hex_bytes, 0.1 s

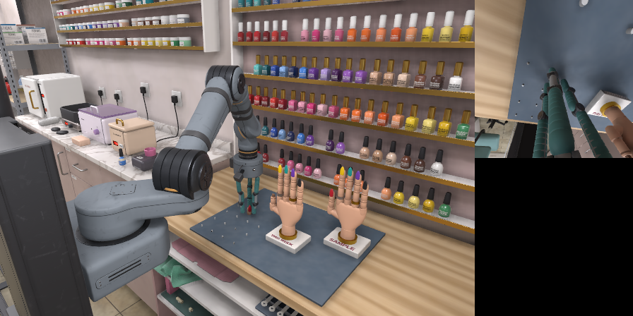R 27 587 1025, 0 100 0, 94 0 34, 31. Base. Camera 620, -1 36 93, 100 2 0

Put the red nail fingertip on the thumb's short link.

800800800800800800EC0800800800
